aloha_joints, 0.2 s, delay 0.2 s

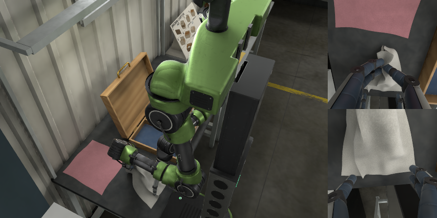R joints -74 -13 100 13 -49 158, 164 132 51, 1 -1 -100, 1 -100 1, 118, tips 0 -68 146, 12 67 147, -12 68 147. L joints -2 -21 115 40 -92 94, 328 144 102, 0 0 -100, 1 -100 0, 0, tips 0 9 146, 12 -5 148, -12 -6 147. Torso joints 812. Base. Camera -185 785 1357, 31 -61 -73, -89 -45 0
[-0.028, -0.362, 1.999, 0.697, -1.599, 1.637, 0.00, 0.000, 0.009, 0.146, 0.012, -0.005, 0.148, -0.012, -0.006, 0.147, -1.288, -0.222, 1.741, 0.234, -0.859, 2.757, 0.94, 0.000, -0.068, 0.146, 0.012, 0.067, 0.147, -0.012, 0.068, 0.147, 0.812, 0.000, 0.000, 0.000]

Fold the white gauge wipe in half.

[-0.027, -0.362, 1.999, 0.697, -1.599, 1.637, 0.00, 0.000, -0.015, 0.133, 0.012, 0.015, 0.138, -0.012, 0.012, 0.138, -1.241, -0.248, 1.726, 0.278, -0.831, 2.684, 0.74, 0.000, -0.057, 0.148, 0.012, 0.058, 0.148, -0.012, 0.060, 0.148, 0.812, 0.000, 0.000, 0.000]
